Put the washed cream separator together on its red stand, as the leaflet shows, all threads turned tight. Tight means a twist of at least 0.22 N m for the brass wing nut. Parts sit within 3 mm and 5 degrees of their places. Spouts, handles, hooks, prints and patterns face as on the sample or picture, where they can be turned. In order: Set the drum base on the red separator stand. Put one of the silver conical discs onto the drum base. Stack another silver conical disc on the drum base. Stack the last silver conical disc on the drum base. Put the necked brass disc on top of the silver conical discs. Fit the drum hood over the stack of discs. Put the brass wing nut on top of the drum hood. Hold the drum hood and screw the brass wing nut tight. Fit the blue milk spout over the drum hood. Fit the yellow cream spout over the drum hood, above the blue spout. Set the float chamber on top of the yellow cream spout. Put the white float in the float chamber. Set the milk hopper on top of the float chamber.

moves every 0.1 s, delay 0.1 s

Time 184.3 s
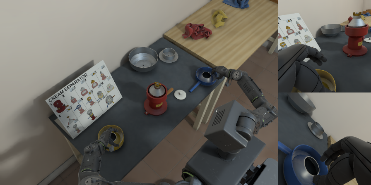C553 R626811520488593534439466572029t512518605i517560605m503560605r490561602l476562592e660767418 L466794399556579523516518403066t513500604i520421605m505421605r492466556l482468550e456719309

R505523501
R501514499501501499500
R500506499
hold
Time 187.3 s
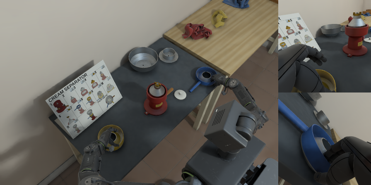C553 R628829521492592538440465572017t513525605i517554605m503554605r490554602l477557592e651777418 L466794399556579523516518403066t513500604i520421605m505421605r492466556l482468550e456719309

Rt500505500i500495500m500495500r500495500
Rt500505500i500495500m500495500r500495500l500500499
Rt500505500i500495500m500495500r500495500
Ri500494500m500495500r500495500
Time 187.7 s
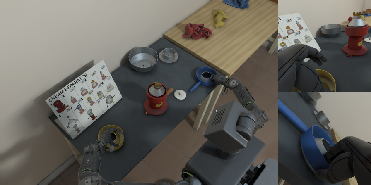C553 R628829521492592538440465572005t513530605i517548606m503548605r490548602l477554592e651777418 L466794399556579523516518403066t513500604i520421605m505421605r492466556l482468550e456719309

Rt500502500r500499500
Rt501511496i500495498m500498499r500497499
Rt502521491i500491495m500497497r500496498
hold
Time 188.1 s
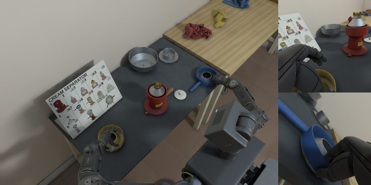C553 R628829521492592538440465572000t513532605i517543605m503544605r490547603l477555591e651777418 L466794399556579523516518403066t513500604i520421605m505421605r492466556l482468550e456719309

R500495499m501496497r500495498l500499500
R500487499t502520491i499491496
R499476499501500500500t502522489i498489495m501495497r501494498
R497466498501499500500t503523488i498488494
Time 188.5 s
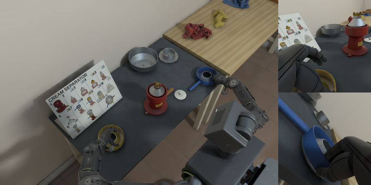C553 R628828521492592538440465572000t513534604i519544605m504544604r489547603l477555591e652776418 L466794399556579523516517403066t513500604i520421605m505421605r492466556l482468550e456719309

R492460495501498500500
R484457491501495501500
R474457486501493501500
R464457482500491501500e516482498
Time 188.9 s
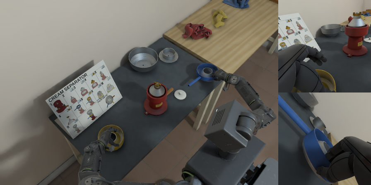C553 R625816520491592538438465570000t513534603i517545605m504544604r490546603l477555591e658771416 L466794399556579523516517403066t513500604i520421605m505421605r492466556l482468550e456719309

R458457479500490501500e514483500
R454457478500489501500t502522489l500499500e511484502
R453457477501489501500
R452457477501488501500
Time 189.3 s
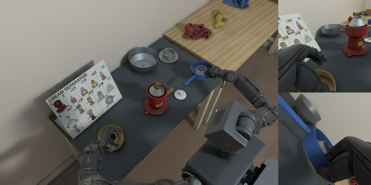C553 R612803514487592537431466563000t513534603i517545605m504544604r490546603l477554591e663766416 L466794399556579523516517403066t513500604i520421605m505421605r492466556l482468550e456719309

R452457477501488501500
R452457477500488501500
R452457476500489501500m500495498r501494497
R452458476500489501500
